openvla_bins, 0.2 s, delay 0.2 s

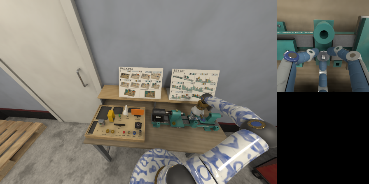R 479 230 816, 0 73 68, -83 -38 41, 23, tips 0 -18 146, 18 9 145, -18 10 146. Base. Head 4 42. Camera 812, 0 -74 -67

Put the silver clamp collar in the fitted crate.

128 124 124 128 128 128 14 128 131 125 124 126 123 132 126 123 128 128 128 128 128
